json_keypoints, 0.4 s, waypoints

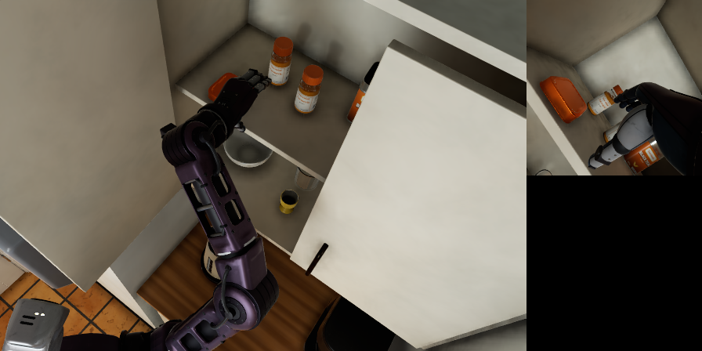R 444 -378 1773, 36 -53 -77, 74 -35 58, 81, tips 13 -9 104, 18 88 105, 3 87 105, -11 88 102, -23 87 86. Camera -51 -267 2359, 49 -17 -86, -17 -98 9
{"arm": {"points": [401.6, -314.4, 1865.4, 407.4, -360.8, 1744.0, 481.4, -395.7, 1802.6], "thumb": [12.6, -8.8, 103.7], "index": [17.7, 87.8, 104.6], "middle": [3.3, 87.5, 105.0], "ring": [-10.6, 88.2, 102.0], "little": [-23.3, 87.0, 86.2]}}

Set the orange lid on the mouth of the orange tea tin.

{"arm": {"points": [429.2, -279.2, 1832.1, 459.3, -302.4, 1707.7, 521.2, -348.6, 1771.9], "thumb": [12.7, -10.3, 103.3], "index": [17.7, 88.7, 104.0], "middle": [3.3, 89.3, 105.0], "ring": [-10.5, 90.4, 102.0], "little": [-23.3, 87.2, 86.0]}}
